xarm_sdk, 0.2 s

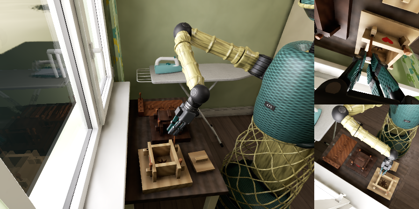R 708 -86 949, 47 -10 -88, 18 98 -2, 14. Camera 1026 526 1557, -29 -78 -55, -94 35 1
arm.set_servo_cartesian([708.0, -86.3, 948.9, -179.0, 28.9, 170.2])
arm.set_gripper_position(110)

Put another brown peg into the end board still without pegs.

arm.set_servo_cartesian([707.7, -87.1, 940.3, -179.1, 28.9, 170.1])
arm.set_gripper_position(0)
